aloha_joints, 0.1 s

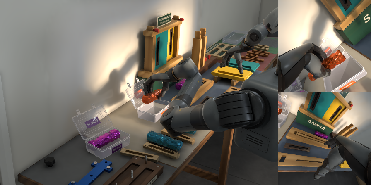R joints 50 119 -57 108 -78 44 -162, 506 -421 194, 0 0 -100, 99 -14 0, 96, tips 17 -13 122, 29 106 123, 6 107 125, -18 107 121. L joints 58 7 -54 75 -1 -93 71, 670 -50 110, 23 19 -95, -94 -22 -27, 38, tips 16 -18 124, 26 -73 125, 6 -73 124, -15 -72 121. Torso joints 580. Base. Camera -440 1113 826, 66 -63 -41, -69 -73 2
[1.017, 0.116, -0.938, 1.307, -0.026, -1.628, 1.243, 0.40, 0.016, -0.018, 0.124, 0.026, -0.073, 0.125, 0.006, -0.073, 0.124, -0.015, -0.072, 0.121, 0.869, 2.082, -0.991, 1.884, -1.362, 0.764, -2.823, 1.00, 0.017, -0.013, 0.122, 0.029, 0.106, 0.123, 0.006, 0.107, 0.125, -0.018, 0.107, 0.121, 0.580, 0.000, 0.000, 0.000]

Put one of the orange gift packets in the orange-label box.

[1.027, 0.107, -0.940, 1.290, -0.019, -1.621, 1.247, 0.24, 0.018, -0.028, 0.123, 0.025, -0.066, 0.123, 0.006, -0.070, 0.123, -0.015, -0.071, 0.121, 0.871, 2.081, -0.986, 1.886, -1.365, 0.771, -2.817, 1.00, 0.017, -0.013, 0.122, 0.029, 0.106, 0.124, 0.006, 0.107, 0.125, -0.018, 0.107, 0.121, 0.579, 0.000, 0.000, 0.000]
